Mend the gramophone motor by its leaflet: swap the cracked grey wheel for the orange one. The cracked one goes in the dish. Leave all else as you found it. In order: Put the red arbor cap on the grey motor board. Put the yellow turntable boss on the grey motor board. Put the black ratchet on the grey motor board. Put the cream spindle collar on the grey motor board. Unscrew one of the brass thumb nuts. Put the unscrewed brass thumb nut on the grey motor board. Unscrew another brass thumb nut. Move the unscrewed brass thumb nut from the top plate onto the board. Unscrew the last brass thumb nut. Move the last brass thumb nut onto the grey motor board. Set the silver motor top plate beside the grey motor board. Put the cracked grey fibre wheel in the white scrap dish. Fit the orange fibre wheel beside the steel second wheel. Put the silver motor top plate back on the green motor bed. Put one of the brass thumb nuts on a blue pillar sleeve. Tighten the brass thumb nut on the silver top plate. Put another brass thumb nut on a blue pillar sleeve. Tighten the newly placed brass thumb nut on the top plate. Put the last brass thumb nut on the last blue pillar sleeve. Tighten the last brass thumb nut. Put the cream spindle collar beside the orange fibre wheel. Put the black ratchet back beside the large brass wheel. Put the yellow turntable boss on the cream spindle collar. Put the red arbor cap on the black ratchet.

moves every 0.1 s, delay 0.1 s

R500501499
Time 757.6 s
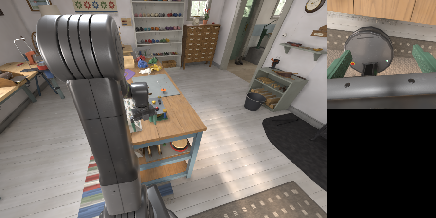C538 R477637378500600500589500545110e472520307 E473538

E490504
E465514
R499500498 E432527
E401539
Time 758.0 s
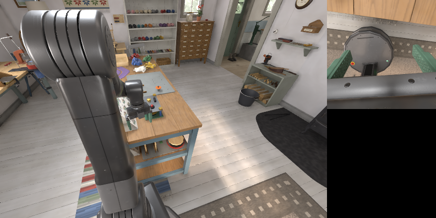C541 R460636374500600500583500555110e463519303 E466540

E383546
E383546
E401539
E435526
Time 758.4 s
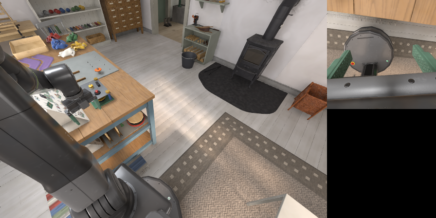C552 R397632339500600500548500587110e433515277 E439551

hold
hold
hold
hold
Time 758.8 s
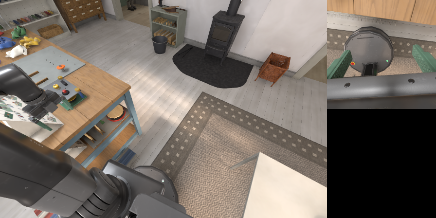C555 R385631326500600500538500593110e428514269 E432554

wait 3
B499498501
B498494502
B497488504
B496483507
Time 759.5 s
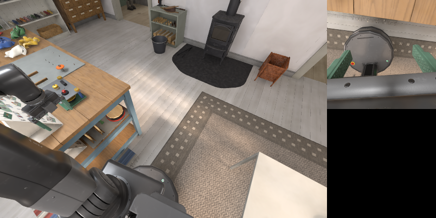C555 R385631327500600500538500593110e429514270 E432554

B494477509
B492472510
B491467512
B490463514
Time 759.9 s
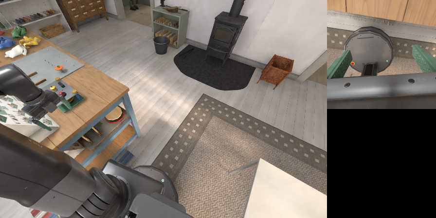C555 R386631326500600500538500593110e430514271 E432554

B489458516
B488454518
B487450520
B486446521
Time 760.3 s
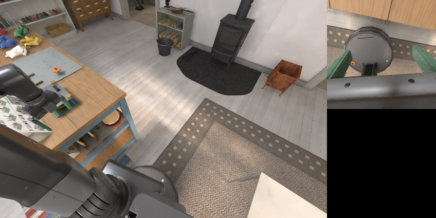C555 R386631326500600500538500593110e431514270 E432554

B485442522
B484439523
B484436524
B483434525
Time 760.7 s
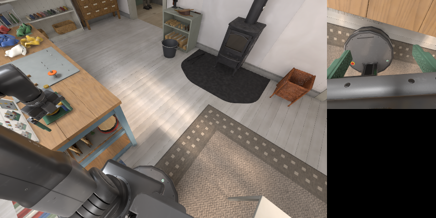C555 R387631324500600500538500593110e434513267 E432554

B484431526
B484429527
B483427528
B483427528
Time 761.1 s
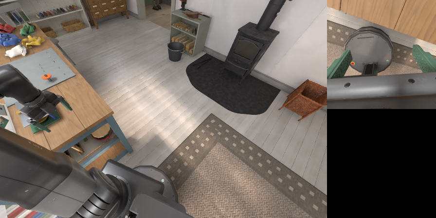C555 R387631323500600500538500593110e435513266 E432554

B483427528
B482426528
B482426528
B482427528
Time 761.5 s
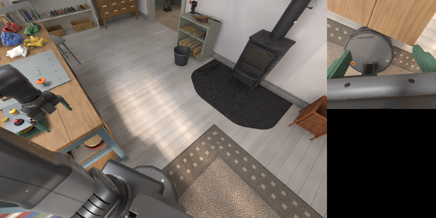C555 R387631323500600500538500593110e435513266 E432554

B482429527
B482430527
B483432526
B484434525
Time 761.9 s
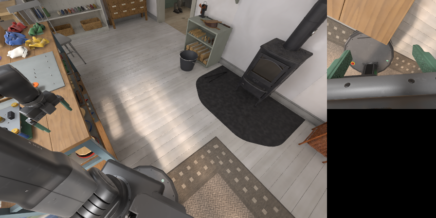C555 R387631323500600500538500593110e434513266 E432554

B484437524
B485440523
B486443522
B487446520
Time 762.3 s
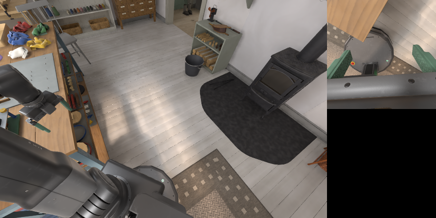C555 R387631323500600500538500593110e434513265 E432554

B487450519
B488455517
B489460516
B491464514
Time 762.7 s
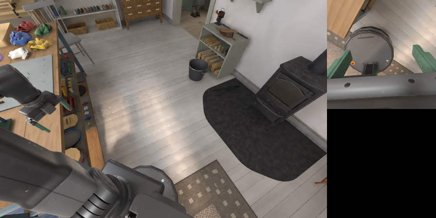C555 R387631322500600500538500593110e433513264 E432554

B492469512
B492474511
B493480510
B494486507
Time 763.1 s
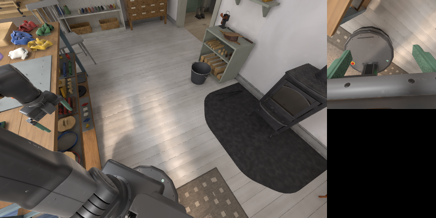C555 R388631323500600500538500593110e435513263 E432554

B495491503
hold
B499498500
B501495503
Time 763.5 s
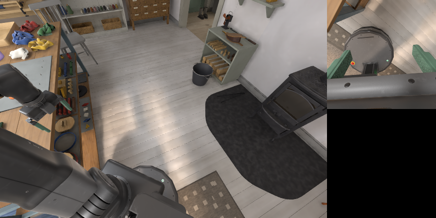C555 R387630322500600500538500593110e433512263 E432554

B504489507
B506482510
B509475513
B512470516
